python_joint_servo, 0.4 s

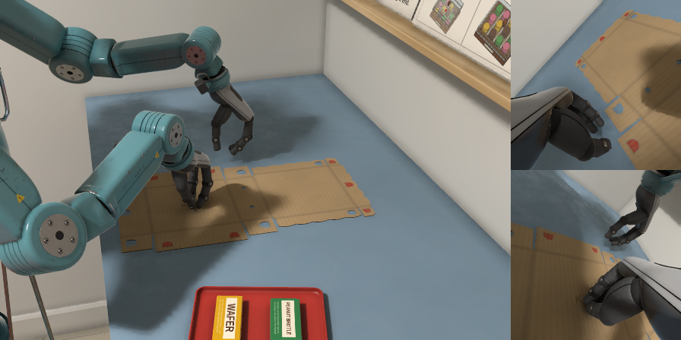R joints 33 15 -47 97 26 -67 5, 463 -11 815, 0 0 -100, 71 71 0, 0, tips 12 42 122, 22 48 124, 3 49 124. L joints 50 13 -39 73 25 -85 29, 566 141 845, -30 1 -95, -95 4 30, 20, tips 15 -29 124, 21 -64 125, 4 -64 125. Torso joints 326. Base. Camera 291 -1071 1475, 24 84 -48, 96 -27 0
right.servo_j([0.570, 0.253, -0.825, 1.692, 0.462, -1.168, 0.079])
right.gripper.move(0.000)
right.move_thumb(0.012, 0.042, 0.122)
right.move_index(0.022, 0.048, 0.124)
right.move_middle(0.003, 0.049, 0.124)
left.servo_j([0.877, 0.222, -0.674, 1.267, 0.442, -1.489, 0.505])
left.gripper.move(0.020)
left.move_thumb(0.015, -0.029, 0.124)
left.move_index(0.021, -0.064, 0.125)
left.move_middle(0.004, -0.064, 0.125)
torso.move(0.326)
base.move(0.000, 0.000, 0.000)

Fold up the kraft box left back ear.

right.servo_j([0.566, 0.253, -0.827, 1.680, 0.462, -1.162, 0.076])
right.move_thumb(0.013, 0.041, 0.122)
right.move_index(0.023, 0.051, 0.125)
right.move_middle(0.003, 0.051, 0.125)
left.servo_j([0.861, 0.223, -0.677, 1.253, 0.432, -1.452, 0.503])
left.gripper.move(0.021)
left.move_index(0.021, -0.065, 0.126)
left.move_middle(0.004, -0.065, 0.125)
